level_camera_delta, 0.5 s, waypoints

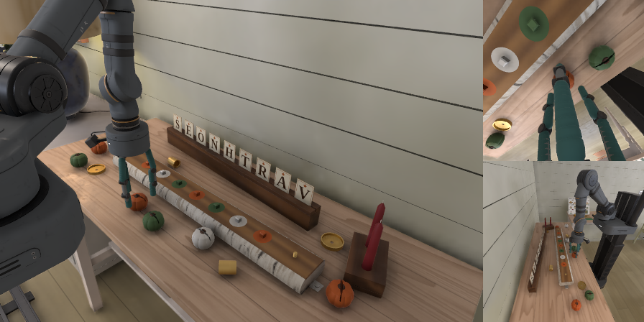R -271 521 732, 0 100 -1, 74 0 -67, 70. Base. Camera 570, 1 49 87, 100 -3 0

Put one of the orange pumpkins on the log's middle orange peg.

R500525499500500500478
